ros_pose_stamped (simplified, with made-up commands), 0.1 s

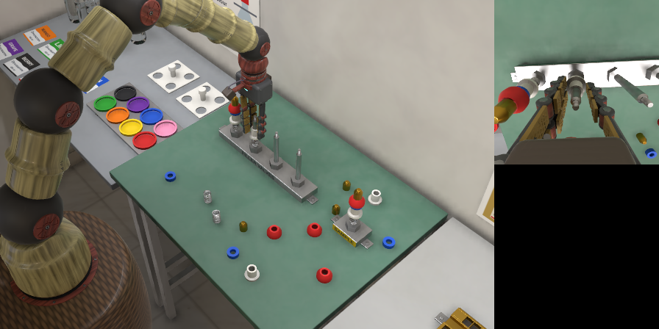R 673 89 104, 0 0 -100, -1 -100 0, 32. Base. Camera -88 -809 1203, 43 53 -73, 76 -65 -3
pose: {position: {x: 0.6727, y: 0.0890, z: 0.1043}, orientation: {x: 1.000, y: -0.004, z: 0.002, w: 0.001}}
gripper: {position: 0.0317}
base: {forward: 0.0000, left: 0.0000, turn_left: 0.000}

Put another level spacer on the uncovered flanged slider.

pose: {position: {x: 0.6731, y: 0.0890, z: 0.1092}, orientation: {x: 1.000, y: -0.004, z: 0.002, w: 0.001}}
